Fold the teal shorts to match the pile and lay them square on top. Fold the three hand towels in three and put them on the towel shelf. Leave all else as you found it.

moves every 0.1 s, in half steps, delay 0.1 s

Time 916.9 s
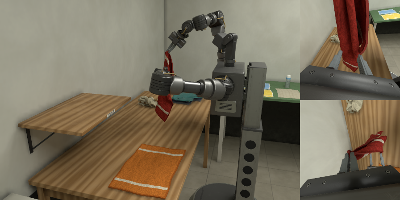C518 R528559695444576533573564475004e611507716 L522615675513545589589534470050e510578550

hold
hold
hold
hold
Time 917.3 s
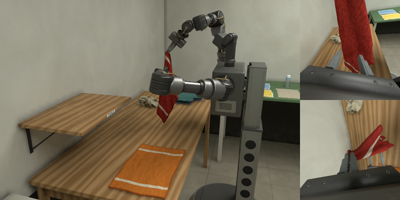C518 R528559695444576533573564475004e611507716 L522615675513545589589534470050e510578551

hold
hold
hold
hold
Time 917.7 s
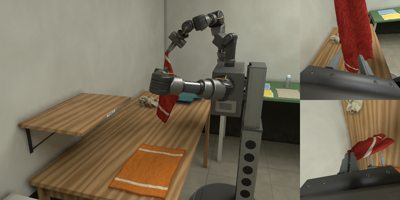C518 R528559695444576533573564475004e611507716 L522615675513545589589534470050e510578551

hold
hold
hold
hold
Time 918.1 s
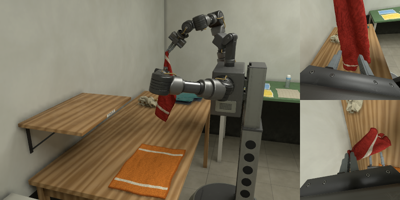C518 R528559695444576533573564475004e611507716 L522615675513545589589534470050e510578551

hold
hold
hold
hold
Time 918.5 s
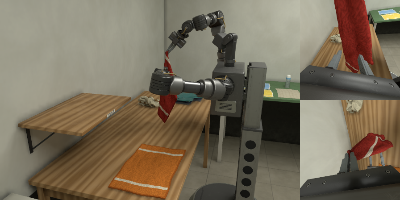C518 R528559695444576533573564475004e611507716 L522615675513545589589534470050e510578551

hold
hold
hold
hold
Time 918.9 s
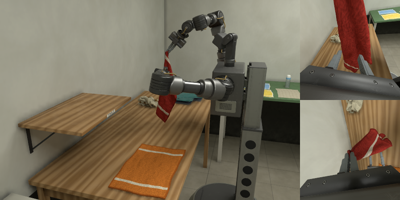C518 R528559695444576533573564475004e611507716 L522615675513545589589534470050e510578551

hold
hold
hold
hold
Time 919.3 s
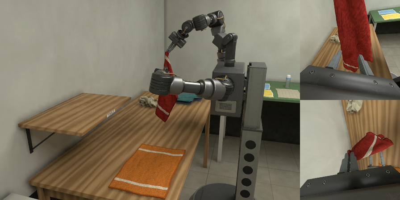C518 R528559695444576533573564475004e611507716 L522615675513545589589534470050e510578551

hold
hold
hold
hold
